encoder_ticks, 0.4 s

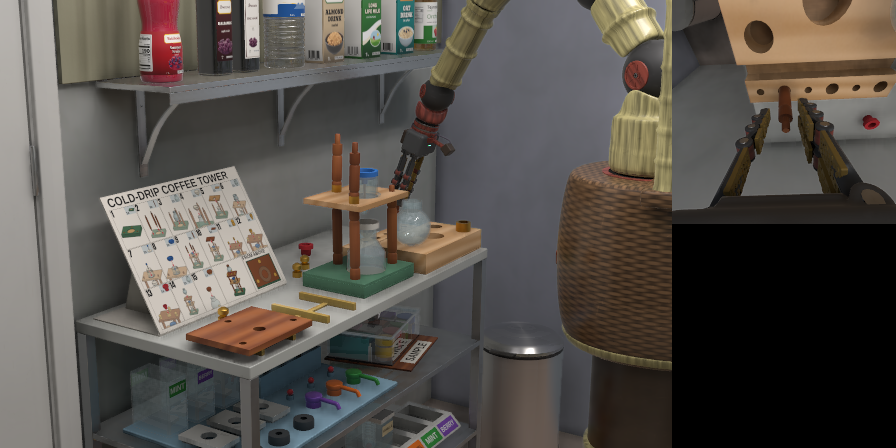R joints 29 41 27 75 24 19 -44, 698 -328 127, 34 -3 -94, 12 99 1, 40. Torso joints 278. Base. Camera -282 1963 657, 44 -87 -24, -89 -45 0
2380,2518,2354,2903,2322,2270,1549,40,278,0,0,2048

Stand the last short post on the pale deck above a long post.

2376,2518,2354,2904,2320,2268,1554,40,278,0,0,2048
